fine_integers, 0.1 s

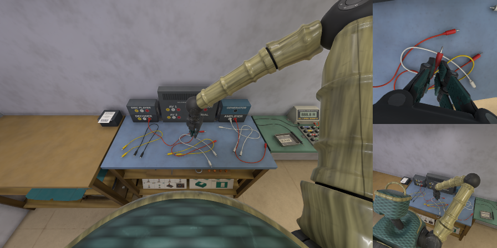R 626 -53 91, 10 -6 -99, -43 -91 1, 11. Base. Head 0 46. Camera 131 0 683, 70 0 -72, 0 -100 0
62573,-5295,9106,30289,-6752,1661,1094,0,0,0,-29,8009

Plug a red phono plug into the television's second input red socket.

66303,-430,9385,31066,-3310,1688,11,-4,0,6,-33,8007
